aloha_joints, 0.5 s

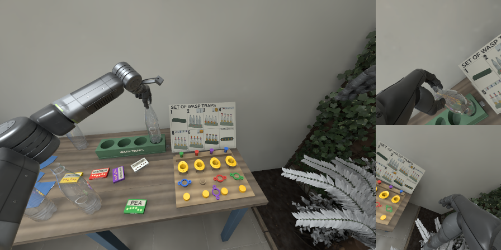R joints 113 78 -64 101 87 -103 25, 382 -440 483, 0 0 -100, 100 -8 0, 96, tips 15 -12 123, 21 106 124, 4 106 125, -13 107 122, -28 104 102. L joints 92 32 -75 73 53 -73 46, 672 199 338, 17 2 -98, -98 -8 -17, 22, tips 15 -29 124, 23 -66 125, 6 -66 125, -10 -43 56, -22 -42 51. Torso joints 357. Base. Head 0 36. Camera 83 -2 644, 81 0 -59, 0 -100 0
[1.605, 0.555, -1.300, 1.277, 0.924, -1.266, 0.804, 0.23, 0.015, -0.029, 0.124, 0.023, -0.066, 0.125, 0.006, -0.066, 0.125, -0.010, -0.043, 0.056, -0.022, -0.042, 0.051, 1.966, 1.358, -1.110, 1.760, 1.514, -1.802, 0.442, 1.00, 0.015, -0.012, 0.123, 0.021, 0.106, 0.124, 0.004, 0.106, 0.125, -0.013, 0.107, 0.122, -0.028, 0.104, 0.102, 0.357, 0.000, 0.000, 0.000, 0.002, 0.627]

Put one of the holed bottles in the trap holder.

[1.585, 0.567, -1.303, 1.306, 0.910, -1.261, 0.825, 0.07, 0.015, -0.039, 0.121, 0.023, -0.061, 0.124, 0.006, -0.059, 0.123, -0.010, -0.044, 0.056, -0.021, -0.041, 0.051, 1.966, 1.358, -1.110, 1.760, 1.514, -1.802, 0.442, 1.00, 0.015, -0.012, 0.123, 0.021, 0.106, 0.124, 0.004, 0.106, 0.125, -0.013, 0.107, 0.122, -0.028, 0.104, 0.102, 0.357, 0.000, 0.000, 0.000, 0.004, 0.629]
